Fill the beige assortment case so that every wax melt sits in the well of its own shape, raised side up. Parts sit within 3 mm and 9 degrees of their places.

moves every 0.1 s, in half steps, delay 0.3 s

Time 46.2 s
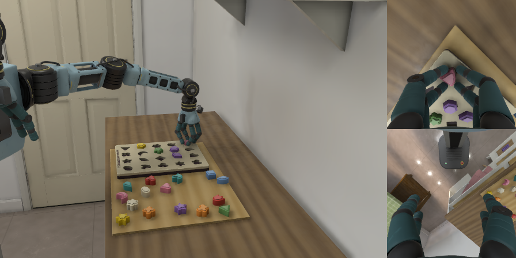C521 R408572419500600500550500586112t519434631i519566631m481566631r481434631e371531353 L505641588500600500578500438017t518517631i519484631m481484631r481515631e436566560

L506480449500514500500m500501500
L513488424500522500500t500505500i500497500m500496500r500503500
L520494399500528500500i500496500
L524496384500532500500
L526498378500534500500
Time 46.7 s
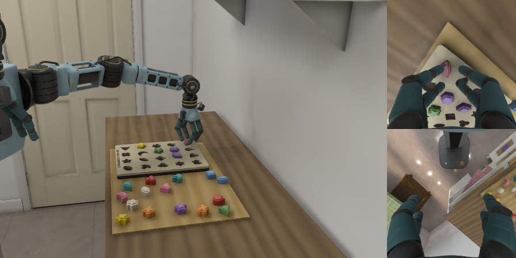C521 R408572419500600500550500586112t519434631i519566631m481566631r481434631e371531353 L506637583500600500575500434025t518520631i519479631m481480631r481521631e434565562

L526498376498536500500m500499500
L524498376498536500500
L525498374498536498500
L526500376500536498500
L526504378500536498500
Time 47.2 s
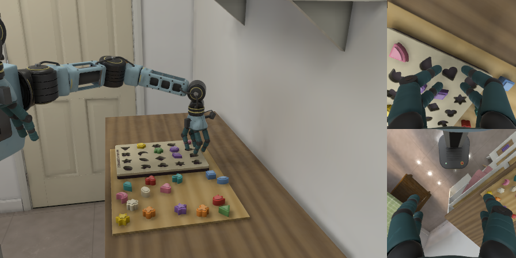C521 R408572419500600500550500586112t519434631i519566631m481566631r481434631e371531353 L512637558499600500557501418034t518525631i519475631m481475631r481525631e437565560

L523508389500532500500
L519510403498528500500
L514510432498520500500e534498466
L507508457
L502504480500506498500
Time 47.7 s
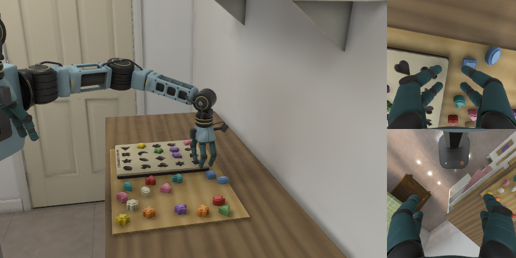C521 R408572419500600500550500586112t519434631i519566631m481566631r481434631e371531353 L518638533500600501534501406035t518525631i519475631m481475631r481525631e445566553

hold
hold
hold
hold
L498510498
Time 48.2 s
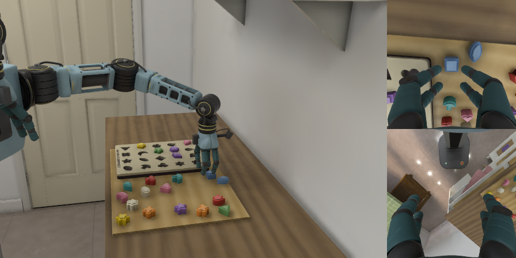C521 R408572419500600500550500586112t519434631i519566631m481566631r481434631e371530353 L520640525500600500527500404035t518525631i519475631m481475631r481525631e449565548

L498522498
L498528500
L496526500t500495500i500506500m500506500r500494500
L496516500t500498500i500502500m500502500r500498500
Lt500496499i500507498m500507498r500493498
Lt500496500i500505500m500505500r500495500
